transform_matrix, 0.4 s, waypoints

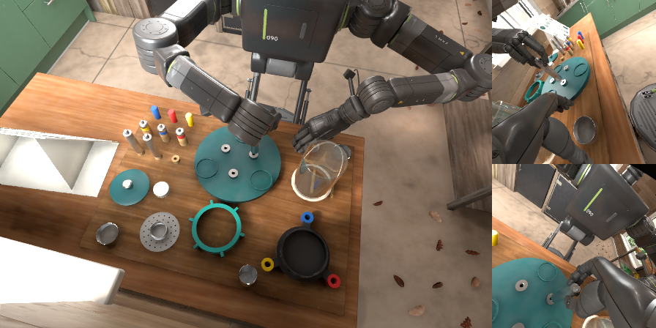R 433 -24 150, 1 0 -100, -99 13 -1, 16, tips 15 29 124, 24 61 125, 7 61 125, -10 42 56, -22 42 51. L 356 147 63, 0 0 -100, -39 92 0, 96, tips 15 12 123, 21 -106 124, 4 -106 125, -13 -107 122, -28 -104 102. Base. Camera 828 25 755, -44 -8 -89, -21 98 1
right matrix: -0.131 -0.991 0.005 0.433 -0.991 0.131 -0.003 -0.024 0.002 -0.006 -1.000 0.150; gripper: 0.016; thumb: 0.015 0.029 0.124; index: 0.024 0.061 0.125; middle: 0.007 0.061 0.125; ring: -0.010 0.042 0.056; little: -0.022 0.042 0.051
left matrix: -0.920 -0.392 -0.002 0.356 -0.392 0.920 0.000 0.147 0.002 0.000 -1.000 0.063; gripper: 0.096; thumb: 0.015 0.012 0.123; index: 0.021 -0.106 0.124; middle: 0.004 -0.106 0.125; ring: -0.013 -0.107 0.122; little: -0.028 -0.104 0.102
base: 0.000 0.000 0.000

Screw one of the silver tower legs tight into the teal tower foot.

right matrix: -0.122 -0.992 0.008 0.433 -0.993 0.122 -0.002 -0.024 0.001 -0.008 -1.000 0.148; gripper: 0.002; thumb: 0.016 0.044 0.120; index: 0.023 0.053 0.123; middle: 0.006 0.054 0.122; little: -0.021 0.041 0.052
left matrix: -0.920 -0.392 -0.002 0.356 -0.392 0.920 0.000 0.147 0.001 0.001 -1.000 0.063
